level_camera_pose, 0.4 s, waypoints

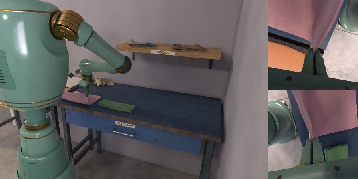R -301 519 1234, -11 97 21, 36 -16 92, 3. L -506 519 1315, -14 96 22, -36 16 -92, 3. Base. Camera 1390, 1 36 93, 100 -2 0
R425630558489597521536484592003 L373630579486596522464516408003 B500500500

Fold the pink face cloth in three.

R424632556488597519536486592004 L373632577485597521464514408005
